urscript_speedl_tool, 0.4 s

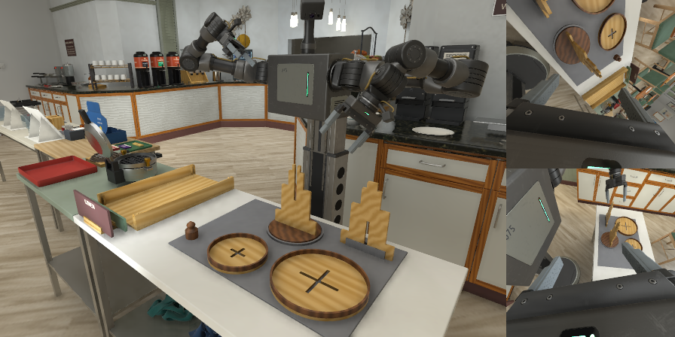R -31 8 1383, 58 62 -53, -46 -29 -84, 110. L 250 235 920, -59 81 7, -80 -56 -22, 110. Base. Camera 561, -1 33 94, 100 2 0

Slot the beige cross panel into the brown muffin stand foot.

speedl(in_tool([0.000, 0.000, 0.000, 0.00, 0.00, 0.00]), a=5) # right
rq_move(0) # right
speedl(in_tool([0.040, -0.062, 0.145, 0.82, 0.35, -0.66]), a=5) # left
rq_move(0) # left
set_base([0.000, 0.000, -0.002])
